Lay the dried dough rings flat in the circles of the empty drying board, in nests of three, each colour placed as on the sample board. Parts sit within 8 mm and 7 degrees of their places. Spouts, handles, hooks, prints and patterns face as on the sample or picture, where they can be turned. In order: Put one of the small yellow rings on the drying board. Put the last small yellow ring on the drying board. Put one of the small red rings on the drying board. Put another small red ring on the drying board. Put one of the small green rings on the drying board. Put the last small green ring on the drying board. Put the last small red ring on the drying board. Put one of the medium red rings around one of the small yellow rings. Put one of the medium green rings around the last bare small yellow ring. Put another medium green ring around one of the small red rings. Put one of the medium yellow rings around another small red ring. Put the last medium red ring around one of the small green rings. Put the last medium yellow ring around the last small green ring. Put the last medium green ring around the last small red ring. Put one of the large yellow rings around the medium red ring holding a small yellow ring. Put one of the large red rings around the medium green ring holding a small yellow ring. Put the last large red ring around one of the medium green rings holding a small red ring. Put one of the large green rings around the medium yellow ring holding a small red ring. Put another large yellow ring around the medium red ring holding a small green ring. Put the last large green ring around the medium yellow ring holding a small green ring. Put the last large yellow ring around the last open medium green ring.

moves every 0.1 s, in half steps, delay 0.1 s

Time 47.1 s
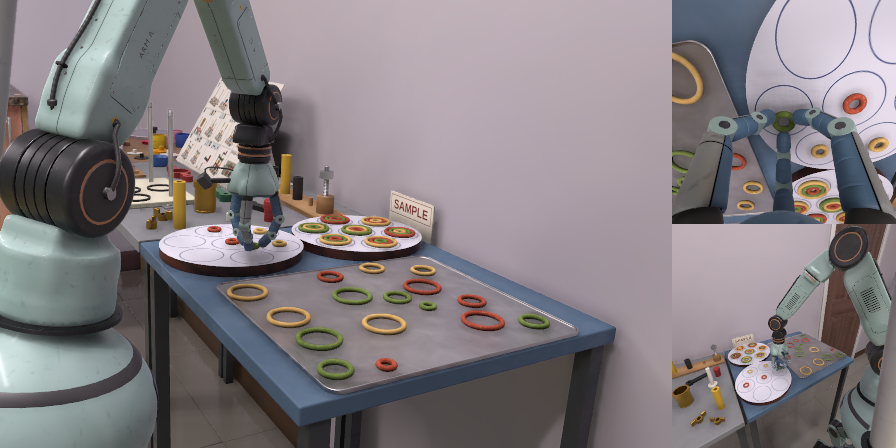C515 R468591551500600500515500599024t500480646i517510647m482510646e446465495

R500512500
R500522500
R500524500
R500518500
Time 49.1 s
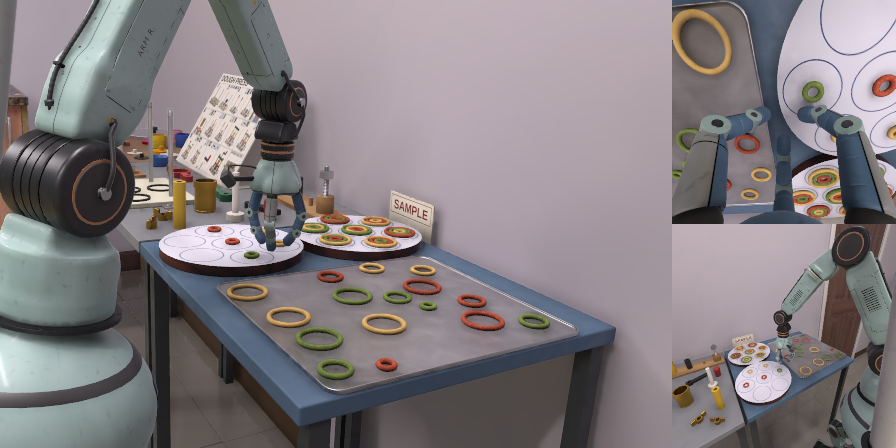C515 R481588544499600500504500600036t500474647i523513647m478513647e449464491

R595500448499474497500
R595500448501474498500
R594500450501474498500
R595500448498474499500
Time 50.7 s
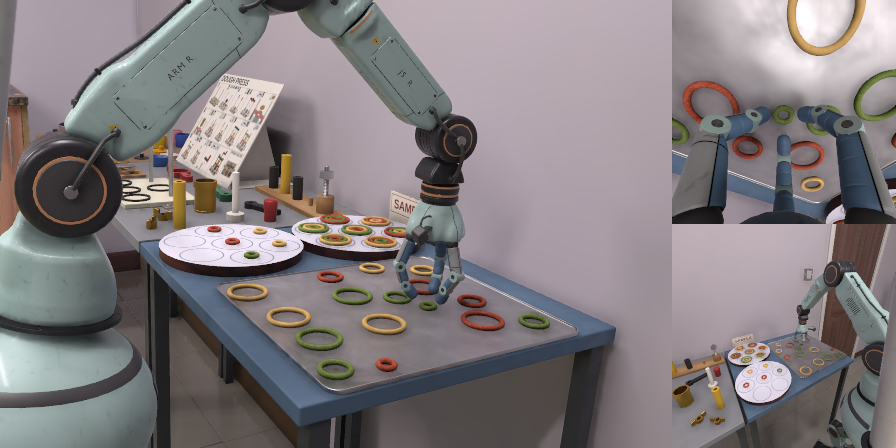C515 R545596508500600500441500581036t500474647i523513647m478513647e481479483

hold
R500510500
R501520498
R501522498
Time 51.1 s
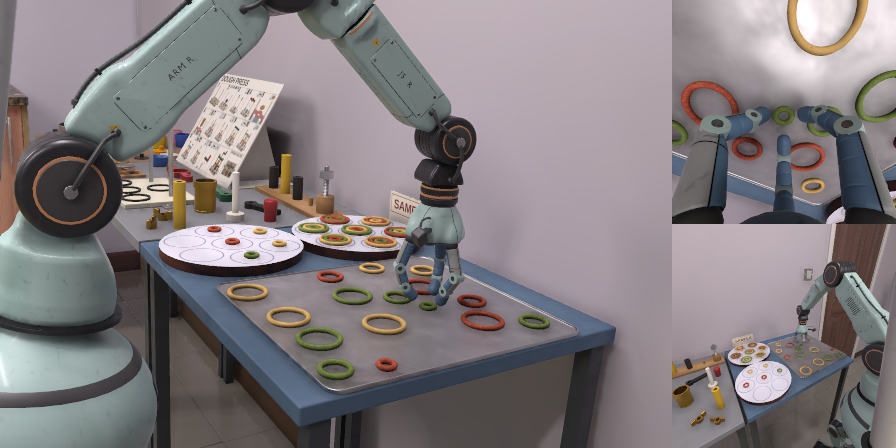C515 R545597508500600500441500581036t500474647i523513647m478513647e481480483

R500518500
R500512500
R500504500
hold
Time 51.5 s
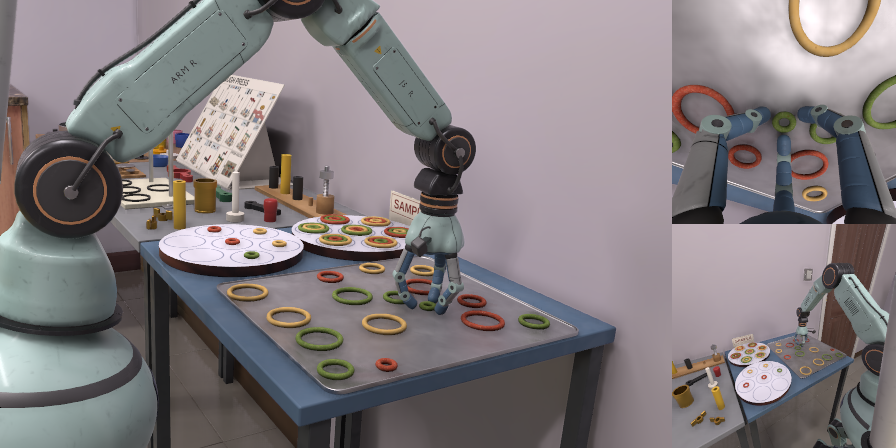C515 R545600508500600500441500581036t500474647i523513647m478513647e483481484

hold
Rt500505500i495497500m504498500
hold
R500500500t500505500m504498500
Rt500505500i495497500m504498500
Rt500505500i495497500m504498500
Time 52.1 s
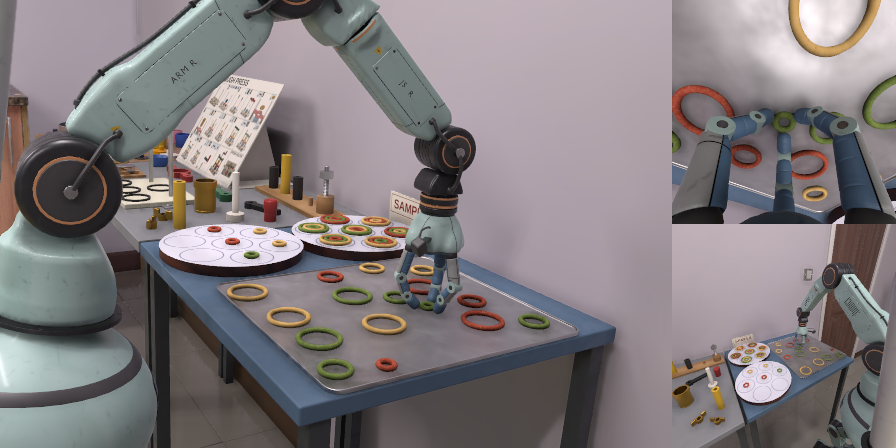C515 R545600508500600500441500581028t500479647i519511647m481511647e483481484

Rt500501499i498499499m502499499
Rt500503498i496497497m505497497
hold
Rt500503499i496498498m504498498
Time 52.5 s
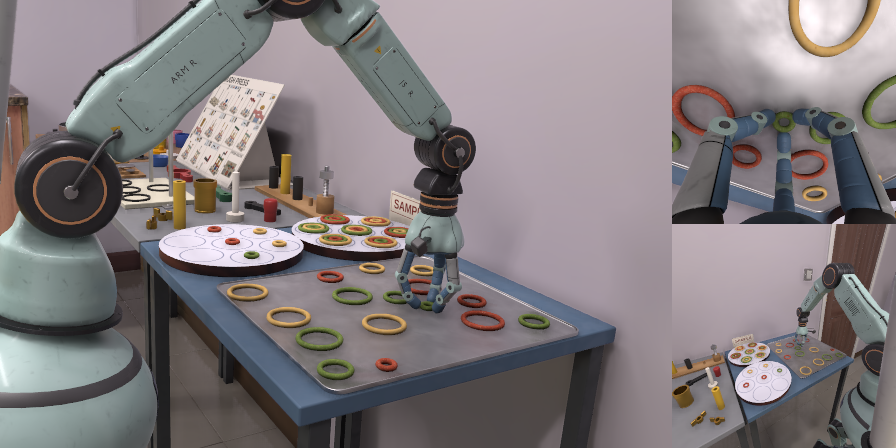C515 R545600508500600500441500581025t500480646i517510647m482510647e483481484

Rm503498499
hold
R500498500
R500490500
R500478500
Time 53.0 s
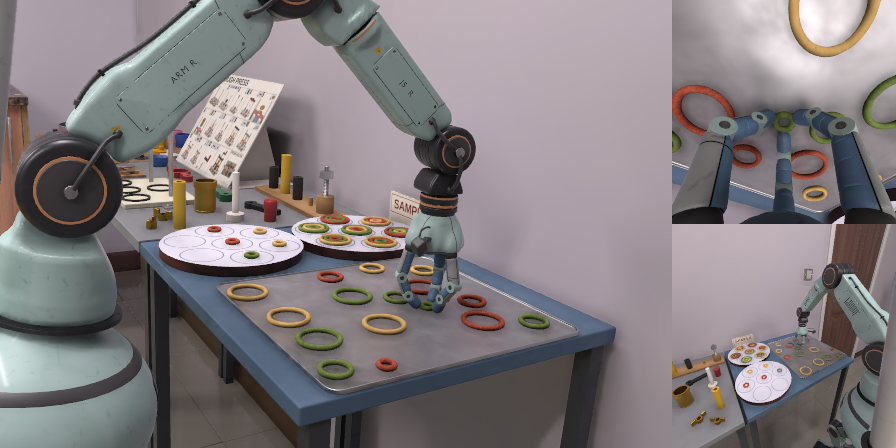C515 R545600508500600500441500581024t500480646i517510646m482510646e483481484

R489464506
R466450518
R440450533
R416466546
